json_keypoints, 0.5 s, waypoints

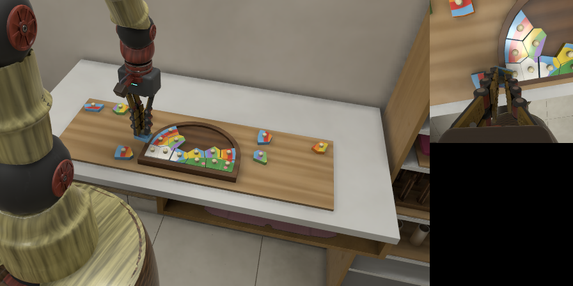R 454 86 100, -1 1 -100, 7 -100 -1, 9. Base. Camera -235 -397 792, 69 28 -67, 42 -91 5
{"arm": {"points": [454.5, 85.3, 220.2, 452.6, 100.7, 100.3, 454.6, 71.3, 100.1]}, "base": [0.0, 0.0, 0.000]}

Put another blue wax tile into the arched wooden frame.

{"arm": {"points": [480.2, 38.3, 219.1, 486.6, 45.2, 99.1, 472.5, 31.0, 99.2]}, "base": [0.0, -0.2, 0.000]}
